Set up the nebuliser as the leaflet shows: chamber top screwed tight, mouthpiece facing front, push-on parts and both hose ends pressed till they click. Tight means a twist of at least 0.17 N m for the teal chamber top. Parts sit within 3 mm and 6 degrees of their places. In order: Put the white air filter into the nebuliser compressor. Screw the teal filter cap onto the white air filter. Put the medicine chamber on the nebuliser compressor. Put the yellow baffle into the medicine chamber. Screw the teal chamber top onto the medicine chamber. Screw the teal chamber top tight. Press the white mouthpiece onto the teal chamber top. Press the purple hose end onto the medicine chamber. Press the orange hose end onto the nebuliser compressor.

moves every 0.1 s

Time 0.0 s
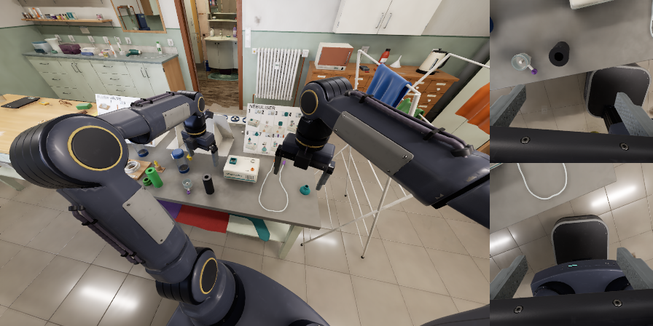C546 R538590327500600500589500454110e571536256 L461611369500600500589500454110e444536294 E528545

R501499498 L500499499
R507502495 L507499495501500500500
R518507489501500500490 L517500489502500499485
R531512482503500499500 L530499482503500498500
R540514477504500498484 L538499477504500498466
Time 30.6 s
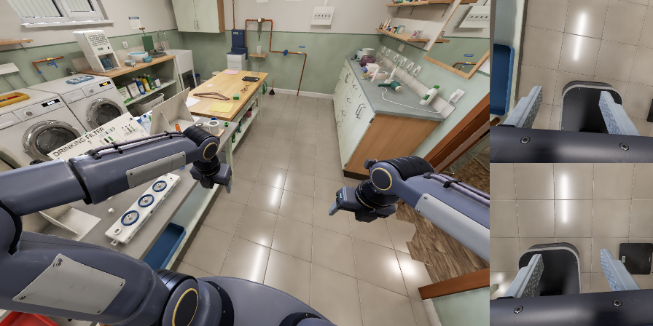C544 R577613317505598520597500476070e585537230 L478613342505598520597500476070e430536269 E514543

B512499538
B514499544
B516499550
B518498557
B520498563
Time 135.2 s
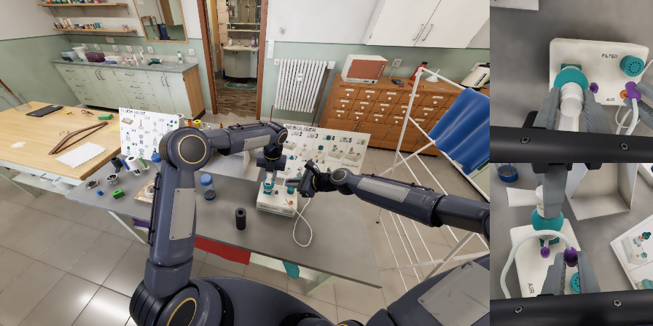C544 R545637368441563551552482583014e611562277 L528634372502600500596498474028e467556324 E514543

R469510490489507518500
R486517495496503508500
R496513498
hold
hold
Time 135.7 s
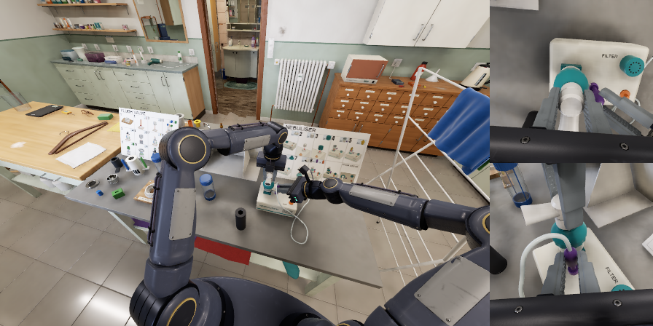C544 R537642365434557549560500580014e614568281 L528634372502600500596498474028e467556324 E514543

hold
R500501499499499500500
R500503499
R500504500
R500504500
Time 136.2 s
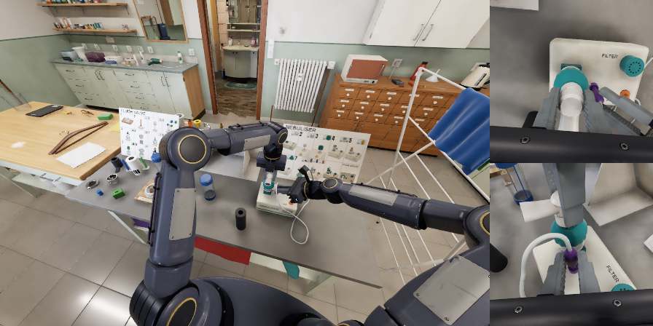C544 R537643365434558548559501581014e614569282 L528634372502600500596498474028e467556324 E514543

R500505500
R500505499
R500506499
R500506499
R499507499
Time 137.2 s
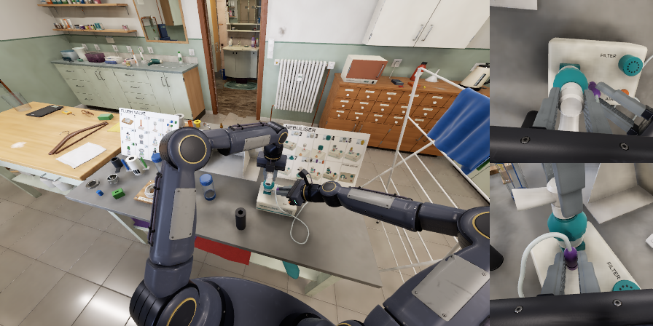C544 R537647366433556549559500581014e616574283 L528634372503600500596497474028e467556325 E514543

hold
hold
R499503499
R499499499
R499497499
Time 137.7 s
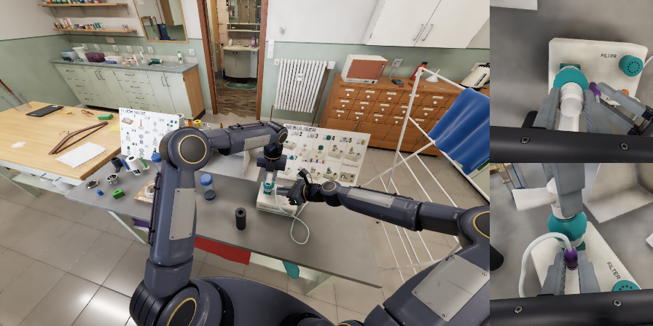C544 R537646366434557548559501581014e616573283 L528634372503600499596497474028e467556324 E514543

R499496499
hold
hold
hold
R500499499500500500500
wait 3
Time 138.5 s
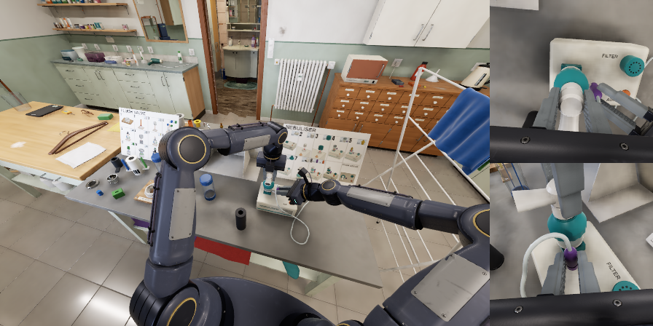C544 R537646365434558547559501581014e615571283 L528634372503600500596497474028e467555324 E514543

hold
hold
hold
hold
R500499499500500500520
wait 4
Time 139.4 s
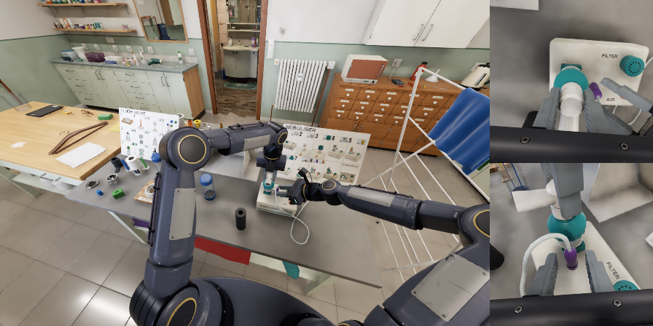C544 R537646366434558547559501581034e615571283 L528634372502600500596498474028e467556324 E514543

hold
R501498498
R510494491
R521490485502499498500
R533489487509495488500
R538491495516489478500
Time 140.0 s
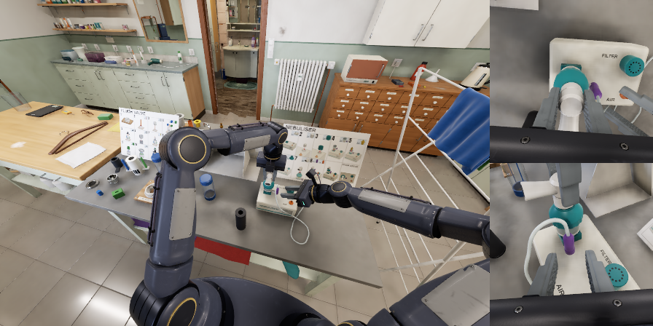C544 R545643362436560549556493582034e617568275 L528634372502600500596498474028e467556324 E514543

R538495505519485471500
R535499514519484468500
R531502519518483467500
R528504519516482467500
R527506519513481467500
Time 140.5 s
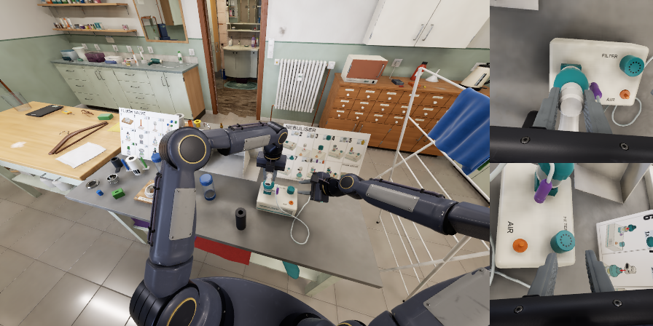C544 R563643368458572555512445582034e612560273 L528634372502600500596498474028e467556324 E514543

R526508518511481467500
R525510517510480466500
R524512516508480466500
R523515515506480467500
R524516515504479467500
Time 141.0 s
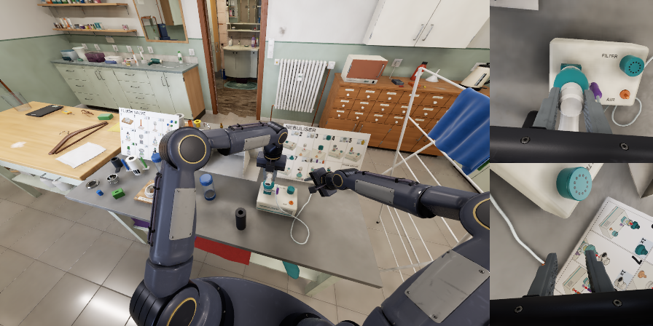C544 R577649378484581557449444565034e603558282 L528634372502600500596498474028e467556324 E514543

R524518515502478467500
R524520515500479466500
R523523514498479467500
R521525513497480470500
R515526508497486478500
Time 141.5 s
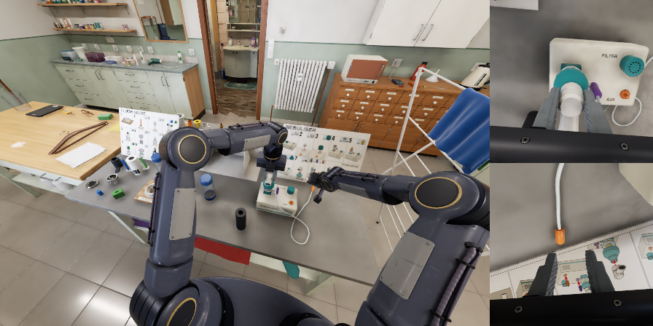C544 R589661386510583555407487535034e593561294 L528634372503600500596497474028e467556324 E514543

R507521504498492487500
R502512501499497494500
hold
hold
hold
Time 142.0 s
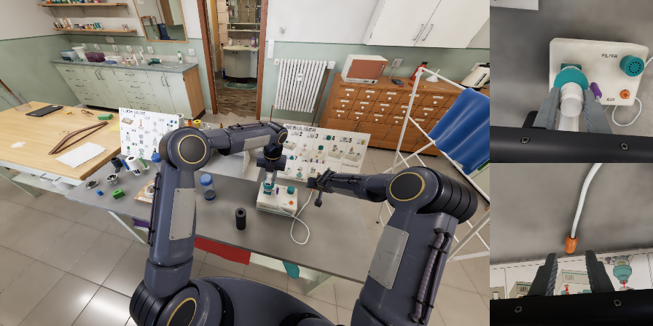C544 R591667387516582555404500528034e588563299 L528634372502600500596498474028e467555324 E514543

hold
R501506502500499500500
R502513505
R502517506
R501514504
R500508502
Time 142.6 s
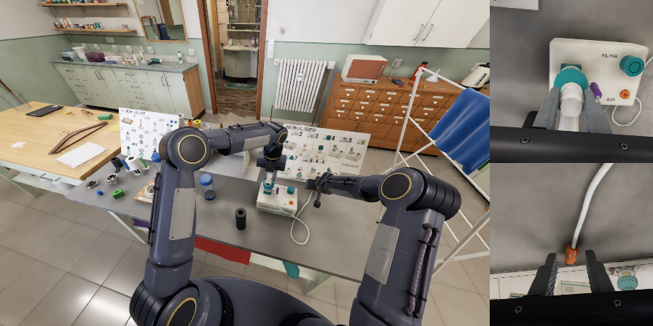C544 R592673389515582555404500527034e588568303 L528634372502600500596497474028e467556324 E514543

R500502500
hold
R500499499500500499466
hold
hold
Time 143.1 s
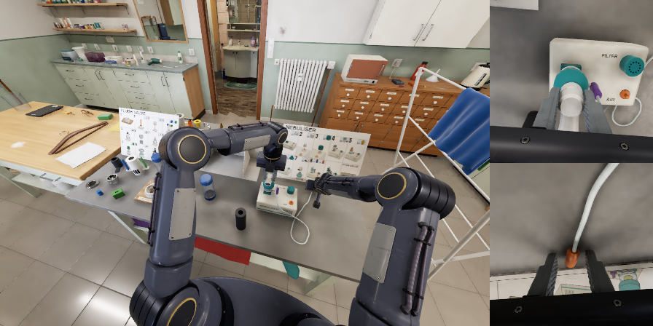C544 R592673390516582555404500527034e587568304 L528634372503600500596497474028e467555324 E514543

hold
hold
hold
hold
hold
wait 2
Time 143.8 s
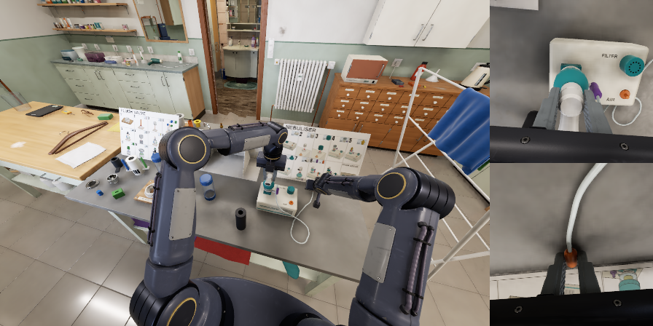C544 R592673390516582555404500528014e587568304 L528634372503600500596497474028e467555324 E514543

R499485499
R498470498501502502500
R496458497504510513500
R492458494506520525500
R488461490507525532500
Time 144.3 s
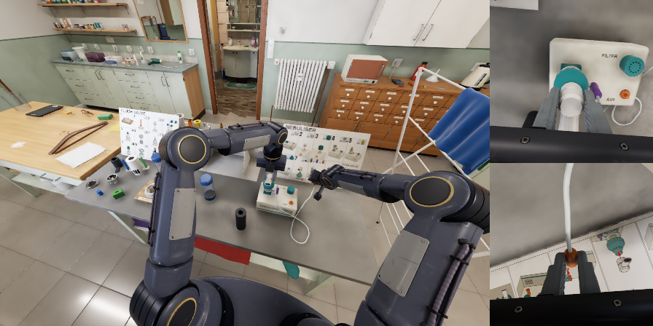C544 R590657388507582557414477545014e593562295 L528634372502600500596498474028e467555324 E514543

R483467487506526534500
R479474484504526535500
R477479481502525536500
R476485480500524535500
R476488479498524535500
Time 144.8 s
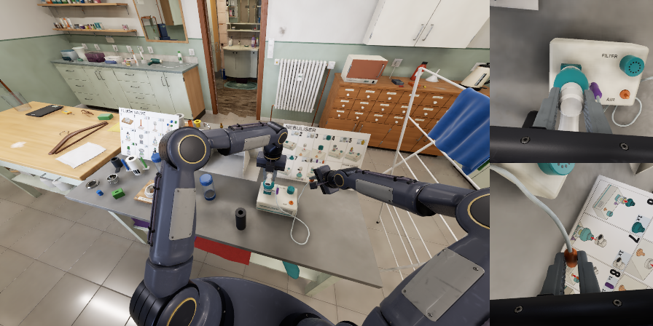C544 R579645379485577563471436571014e601556281 L528634372502600500596498474028e467556324 E514543

R474491478496524536500
R475493478495522536500
R474495478493521536500
R474496477491521536500
R472496476489520535500
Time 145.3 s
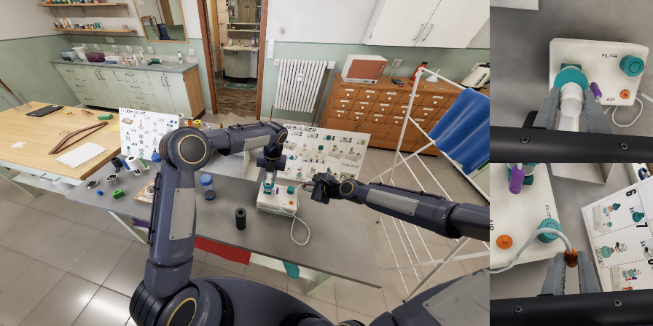C544 R566643368463568564542451576014e610557271 L528634372502600500596498474028e467556324 E514543

R471497474488519536500
R470499472487518535500
R471504472486516534500
R479512481490510523500
R489519490495505512500
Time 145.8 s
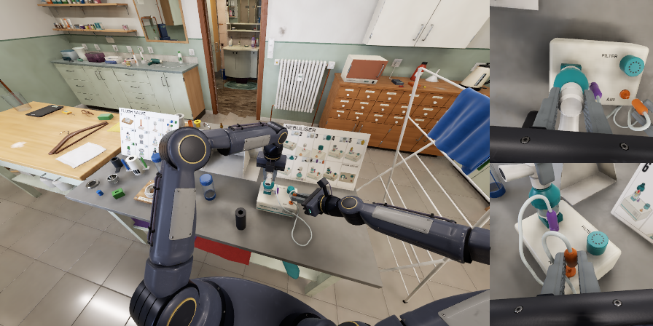C544 R553646356447558562576498566014e621567266 L528634372502600500596498474028e467556324 E514543

R495514496498502504500
R498506498
hold
hold
hold
R500501500
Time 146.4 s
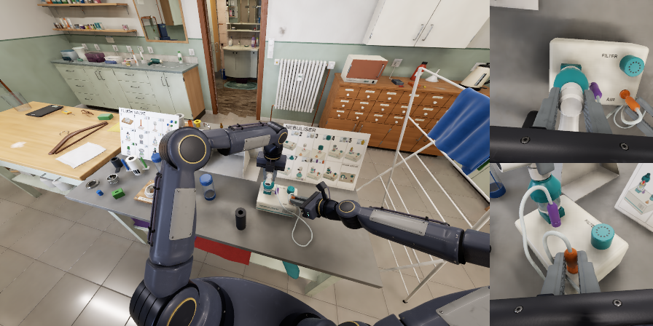C544 R553648356447557562576500565014e623571267 L528634372502600500596498474028e467556324 E514543

R500503501
R499505501501500500500
R499505500
R499506499
R500507499
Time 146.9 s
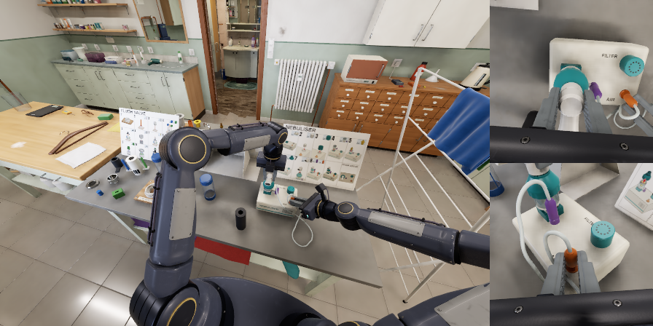C544 R553651356447556563576500565014e624574268 L528634372502600500596498474028e467556324 E514543

R500507499
R500507499
R500509499499500499500
R500510499
hold
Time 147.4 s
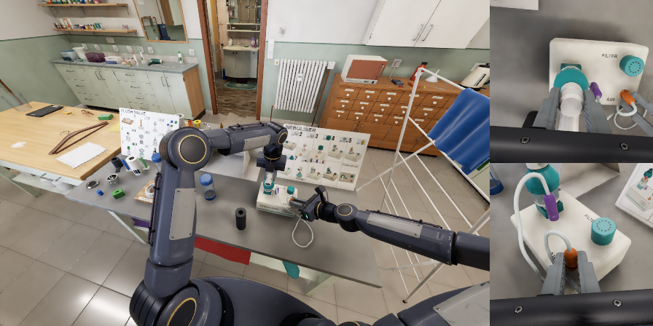C544 R553653356446556563576499565014e626576269 L528634372503600500596498474028e468556325 E514543

hold
hold
R500503499
R500500499
R500499499
R500498499
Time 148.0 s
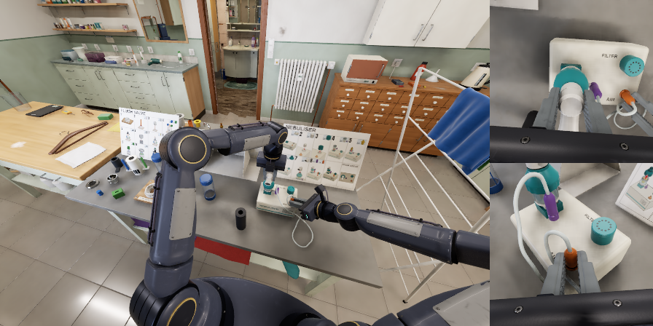C544 R553652356447557563576500565014e625575269 L528634372502600499596497474028e467556324 E514543

hold
hold
hold
R500498499500500500520 L499501499500500500522
hold
hold
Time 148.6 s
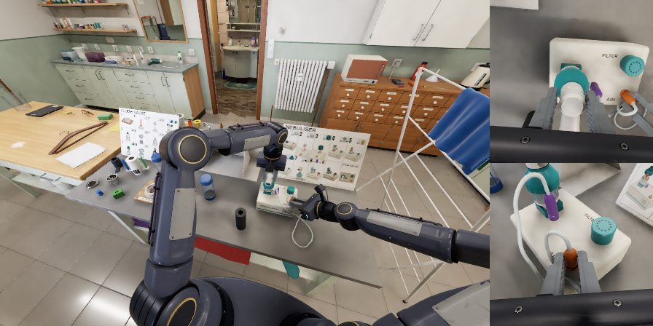C544 R553652356447557562576500565022e624574269 L528635372502600499596498474041e467556324 E514543

L500500499
hold
hold
R502495495 L499492499
R508486488 L499480499
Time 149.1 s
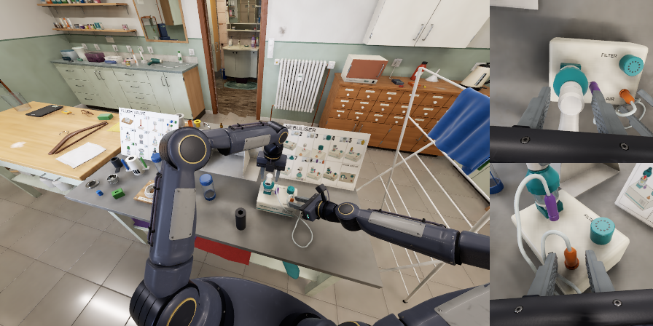C544 R554651355447557562576500565034e624574268 L528633371502600499596498474050e467556324 E514543

R514478481498500498512 L498467496500500500512
R518475478494500494500 L495460490
R518476478490500491533 L491459483500500500520
R517479480488500490500 L488463476
R517479482488500490513 L487471475
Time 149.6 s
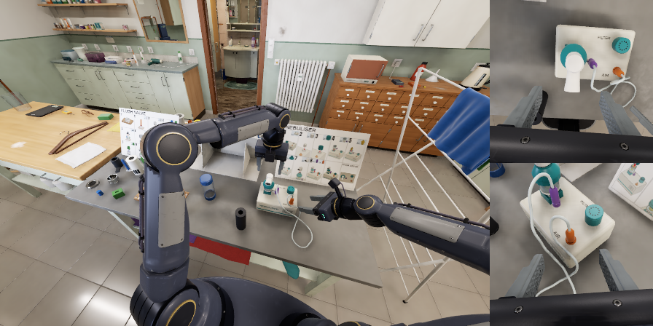C544 R563640345455572553576500565070e612554254 L525614364502600500596498474070e463548317 E514543

R519477481487500489500 L489478477
R519477481489500491500 L493487484
R517479483492500493500 L496493492
R513485487495500496500
hold
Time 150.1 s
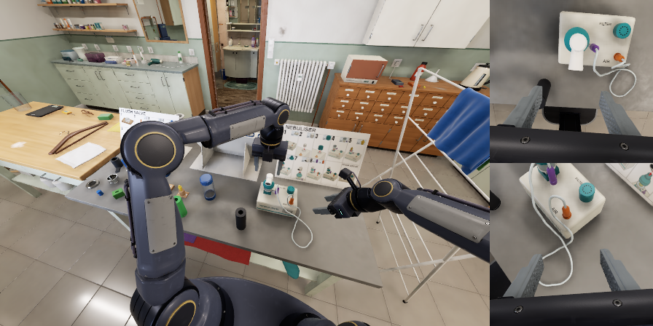C544 R572630337465584542576500565070e597542245 L522609359502600499596498474070e459544311 E514543

R501498498
hold
hold
hold
hold
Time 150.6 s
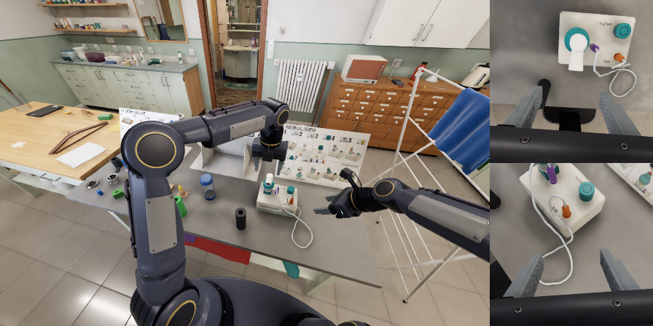C544 R572630337464584542576500565070e597541244 L522609359502600499596498474070e459545311 E514543

hold
hold
hold
hold
hold
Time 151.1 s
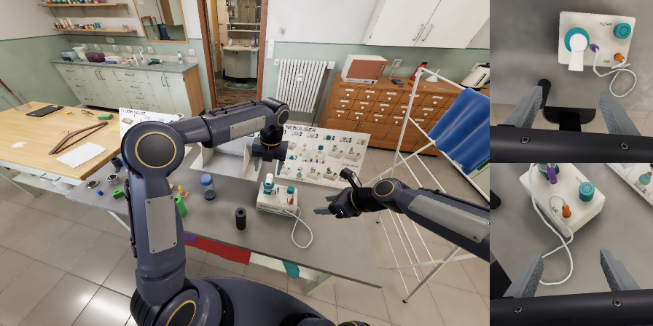C544 R572630337464584542576500565070e597541244 L522609359502600499596498474070e459545311 E514543

done
